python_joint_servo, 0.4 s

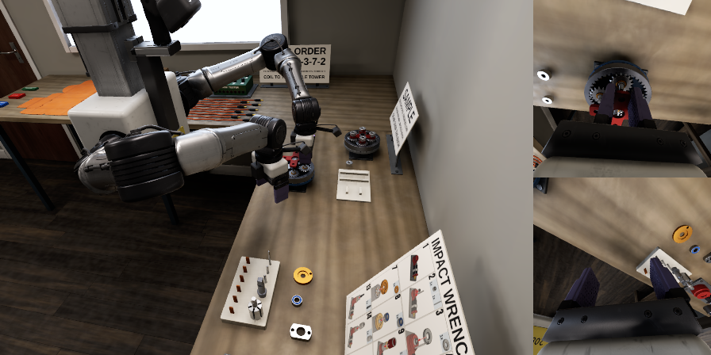R joints 123 33 -119 116 -68 71 26, 447 -129 180, 0 0 -100, 71 -70 -1, 79. L joints 108 32 -115 105 101 -72 68, 505 131 108, 1 -1 -100, 0 -100 1, 24. Torso joints 426. Base. Camera 623 -770 727, -22 76 -61, 97 22 -8
right.servo_j([2.147, 0.580, -2.077, 2.024, -1.190, 1.231, 0.460])
right.gripper.move(0.079)
left.servo_j([1.889, 0.560, -2.004, 1.839, 1.769, -1.250, 1.190])
left.gripper.move(0.024)
torso.move(0.426)
base.move(0.000, 0.000, 0.000)

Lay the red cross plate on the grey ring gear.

left.servo_j([1.852, 0.556, -2.016, 1.836, 1.733, -1.225, 1.199])
left.gripper.move(0.013)
